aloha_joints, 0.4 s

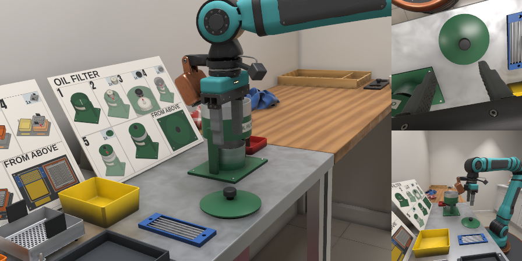R joints -19 -20 117 0 84 18, 430 123 152, 0 -1 -100, 0 100 -1, 64. Camera -23 837 401, 58 -77 -27, -81 -58 -6
[-0.325, -0.349, 2.034, -0.007, 1.459, 0.322, 0.58]

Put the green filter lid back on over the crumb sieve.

[-0.377, -0.342, 2.155, 0.002, 1.329, 0.374, 0.58]
